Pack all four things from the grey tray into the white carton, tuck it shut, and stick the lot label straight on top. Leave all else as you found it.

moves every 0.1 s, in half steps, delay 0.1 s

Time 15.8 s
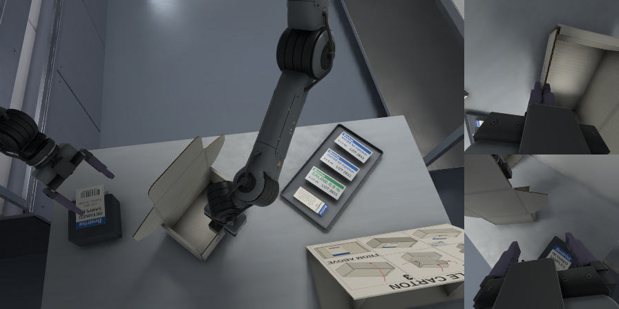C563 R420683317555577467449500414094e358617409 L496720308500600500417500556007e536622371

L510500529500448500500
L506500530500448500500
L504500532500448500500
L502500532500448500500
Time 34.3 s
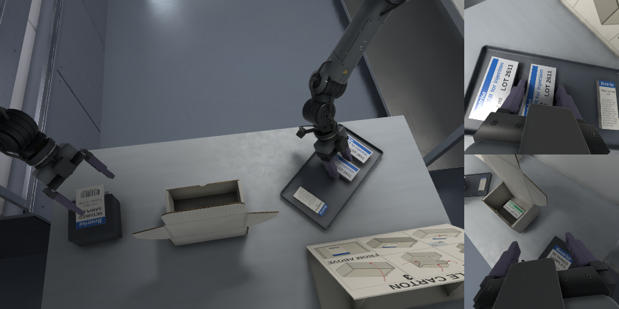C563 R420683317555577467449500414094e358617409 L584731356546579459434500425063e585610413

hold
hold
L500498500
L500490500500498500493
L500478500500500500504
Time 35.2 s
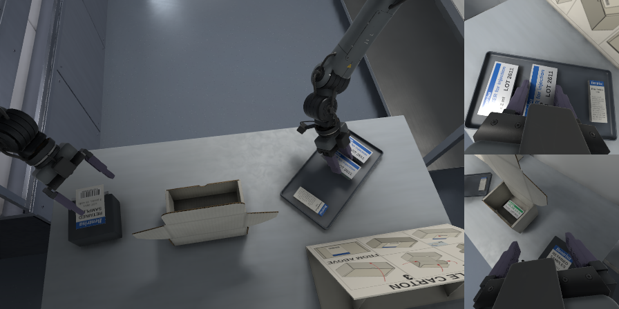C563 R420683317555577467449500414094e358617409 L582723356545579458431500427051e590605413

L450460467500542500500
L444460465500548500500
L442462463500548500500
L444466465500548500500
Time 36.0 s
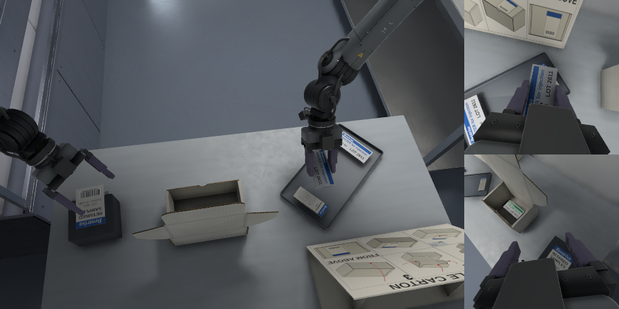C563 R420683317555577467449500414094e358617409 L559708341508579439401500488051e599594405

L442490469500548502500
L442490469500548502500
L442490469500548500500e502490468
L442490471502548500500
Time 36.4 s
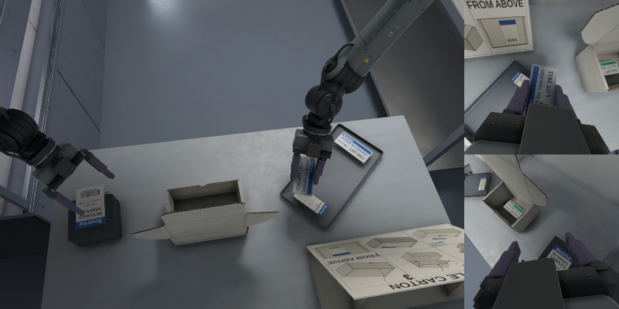C563 R420683317555577467449500414094e358617409 L546705335485579440403500524051e599592400

L438490471502548500500
L428494474500548500500
L414500475500548500500
L402502476500548502500
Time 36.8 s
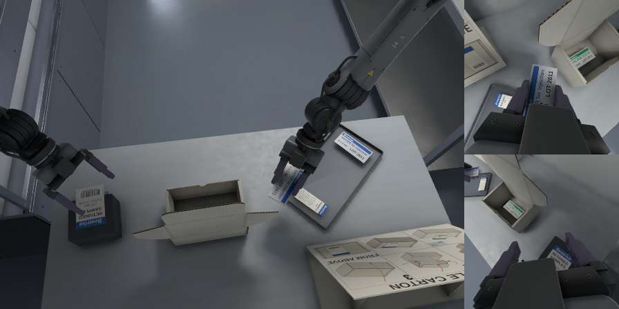C563 R420683317555577467449500414094e358617409 L532703329465579450418501558051e598592393

L396502476502546500500
L397504478502546500500
L394504476500546500500e446530435
L396504476500546500500e438526429
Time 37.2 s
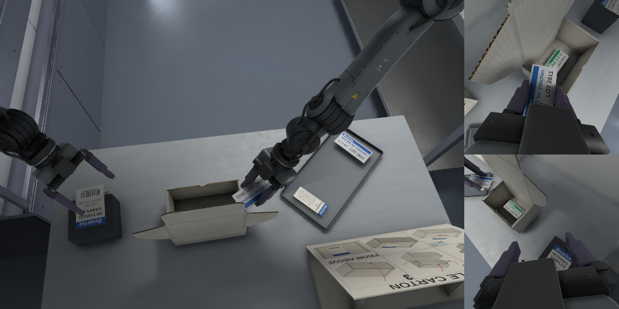C563 R420683317555577467448500414094e358617409 L509704324449579466445500583051e589599383

L403504478500544500500e432524432
L411504481500540500500
L433502488500530500500
L457502490502520500500
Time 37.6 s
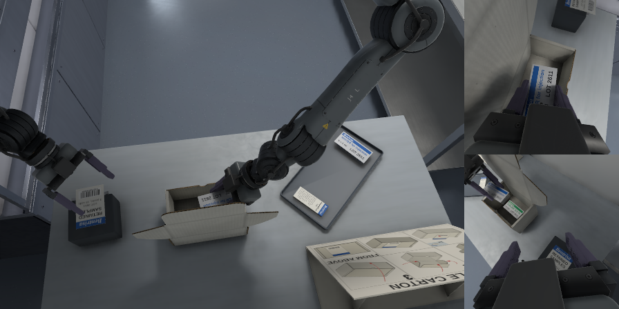C563 R420683317555577467449500414094e358617409 L487705319440579485475500597051e574604369

L482502497
L494500498500502500500
hold
hold
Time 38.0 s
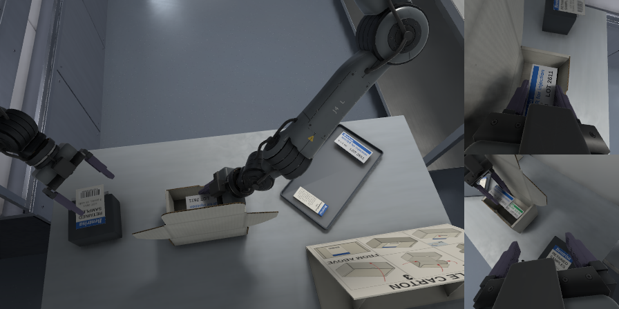C563 R420683317555577467449500414094e358617409 L481706318439579491484500599051e569605364

L500514498
L500532498
L498554498
L500568498
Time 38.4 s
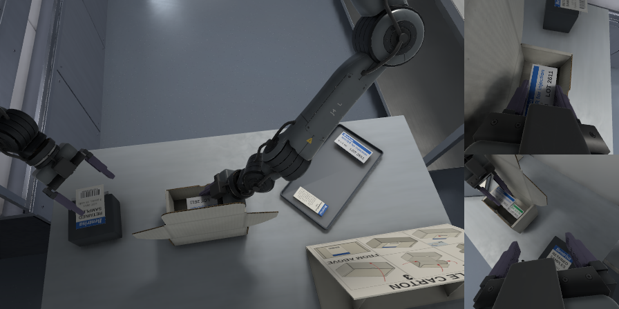C563 R420683317555577467449500414094e358617409 L481709318439579491484500599051e567607364

L500566500
L500554500
L500538500
L500520500
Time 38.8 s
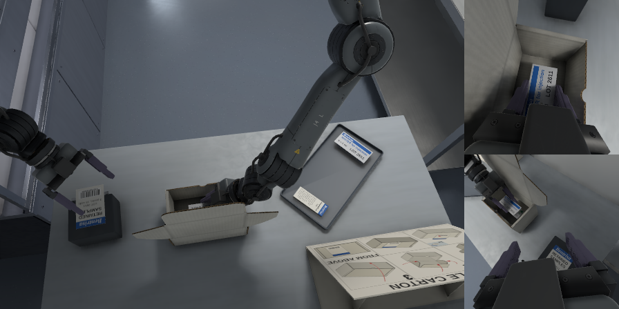C563 R420683317555577467449500414094e358617409 L481723318439579491484499599051e556613364

L502508500
hold
hold
hold
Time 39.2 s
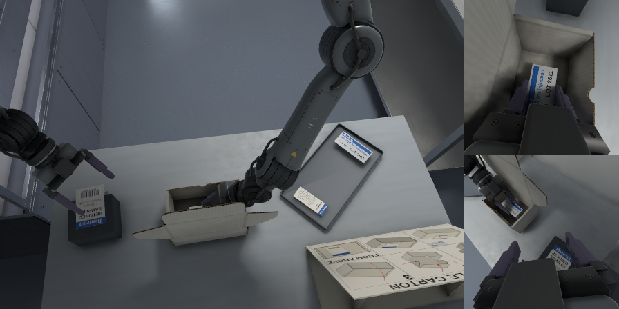C563 R420683317555577467449500414094e358617409 L481726318439579490484500599051e554614364

L500500500500500500512
hold
hold
hold
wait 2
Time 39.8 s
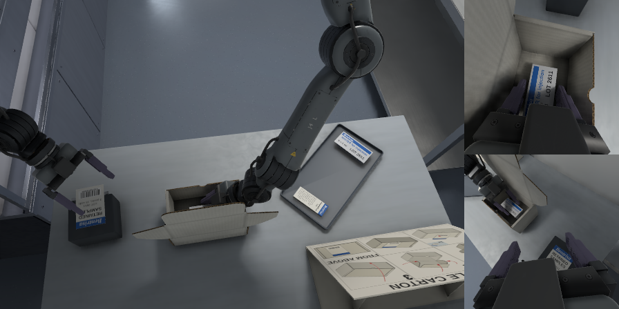C563 R420683317555577467449500414094e358617409 L481726318439579490484500599063e554614364

L502492500
L504482500
L514466501
L526446507
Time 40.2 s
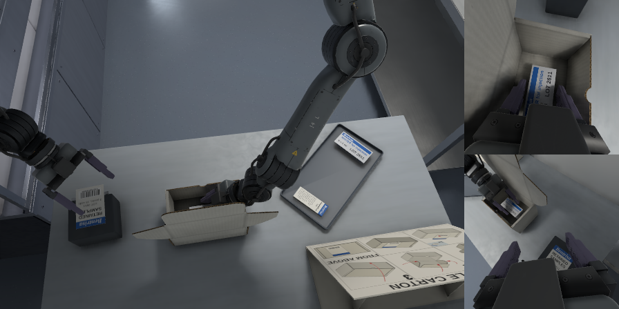C563 R420683317555577467449500414094e358617409 L481724318439579490484500599063e556613364

L543432510e579460510
L555428513500498500500e587452517
L567436516500488500500e586454533
L577454522500474500500e583458551
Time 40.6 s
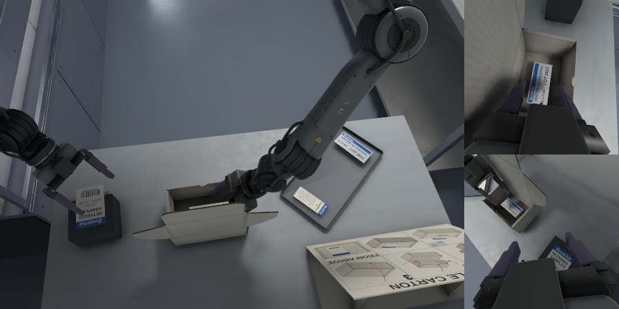C563 R420683317555577467449500414094e358617409 L490710319440579490483500599063e572605367

L586470525500462502500
L592484525500452502500
L596494527500444500500
L594498533500442500500
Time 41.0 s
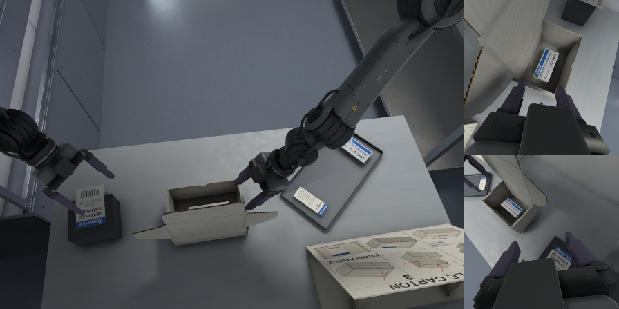C563 R420683317555577467449500414094e358617409 L509702324445579474457500590063e589597380

L592502539498442502500
L589508545498442502500
L585512553500442500500
L583514557500442500500
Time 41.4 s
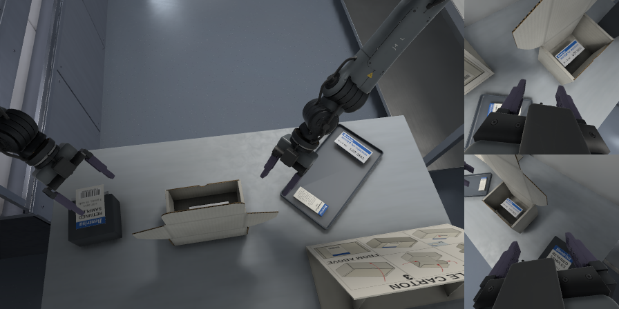C563 R420683317555577467449500414094e358617409 L529703332461579452422500563063e598591394

L583514557498442500500e508496538
L584514559498444498500
L584516559500444498500
L584522559500442500500
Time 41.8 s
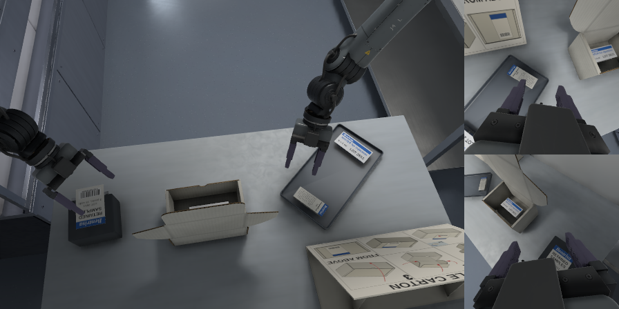C563 R420683317555577467449500414094e358617409 L548705345485579440403500524063e601589403

L584526559498442500500
L582528561498442500500
L580532562500442498500
L580532562500444498500
